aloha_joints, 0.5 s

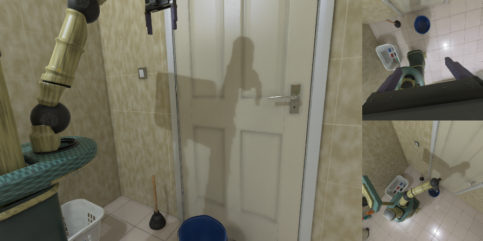R joints 30 18 -7 48 2 115 -36, 409 -234 1335, 0 0 -100, 0 -100 0, 110. Torso joints 625. Camera -252 -737 1143, 82 54 -21, 54 -84 -5
[0.516, 0.307, -0.130, 0.832, 0.043, 2.004, -0.622, 1.00, 0.625]

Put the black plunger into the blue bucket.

[0.516, 0.312, -0.133, 0.815, 0.045, 2.017, -0.624, 1.00, 0.589]
